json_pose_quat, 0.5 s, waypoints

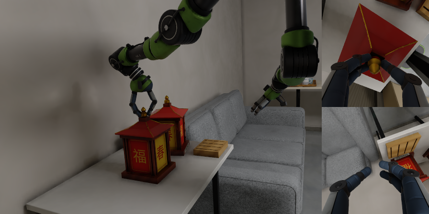R 248 -486 977, 65 -2 -76, 20 97 15, 16, tips 0 -17 145, 12 16 147, -12 16 147. L 619 -35 1065, 0 0 -100, -92 -38 0, 19, tips 0 19 146, 12 -17 147, -12 -18 147. Base. Camera 36 901 1299, 46 -86 -19, -89 -46 -8
{"right": {"position": [0.248, -0.486, 0.977], "rotation": [0.344, 0.120, 0.931, 0.036], "gripper": 0.016, "thumb": [0.000, -0.017, 0.145], "index": [0.012, 0.016, 0.147], "middle": [-0.012, 0.016, 0.147]}, "left": {"position": [0.619, -0.035, 1.065], "rotation": [0.001, 0.832, -0.555, -0.002], "gripper": 0.019, "thumb": [0.000, 0.019, 0.146], "index": [0.012, -0.017, 0.147], "middle": [-0.012, -0.018, 0.147]}, "base": [0.000, 0.000, 0.000]}

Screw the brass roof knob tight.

{"right": {"position": [0.248, -0.486, 0.978]}, "left": {"position": [0.620, -0.035, 1.064], "rotation": [0.000, 0.889, -0.457, -0.003], "gripper": 0.022, "thumb": [0.000, 0.021, 0.146], "index": [0.012, -0.019, 0.147], "middle": [-0.012, -0.020, 0.147]}}
